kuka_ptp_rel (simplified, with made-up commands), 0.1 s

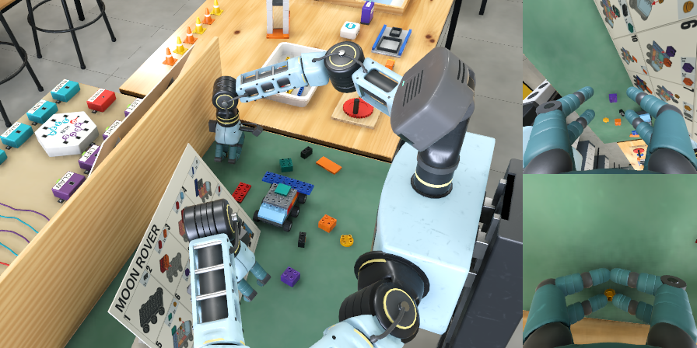R joints 94 36 -115 61 -76 71 103, 589 -290 899, 0 0 -100, -17 99 0, 0, tips 19 -7 109, 19 7 109, -19 11 109, -19 -11 109. L joints 123 71 -104 131 -59 86 41, 332 184 1095, -8 -25 -97, 95 -32 1, 43, tips 19 30 131, 19 -29 131, -19 -30 131, -19 30 131. Torso joints 718. Base. Camera 39 718 1973, 29 -64 -71, -92 -39 -3

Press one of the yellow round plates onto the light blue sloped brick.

R: PTP_REL {A1 0.22, A2 0.31, A3 -0.08, A4 0.69, A5 -0.12, A6 -0.02, A7 0.36}
R: SET_thumb({thumb_x 0.0, thumb_y -1.1, thumb_z 0.9})
R: SET_index({index_x 0.0, index_y 1.6, index_z 1.0})
R: SET_middle({middle_x 0.0, middle_y 1.5, middle_z 1.0})
R: SET_ring({ring_x 0.0, ring_y -2.0, ring_z 1.0})
L: GRIP(43.5)
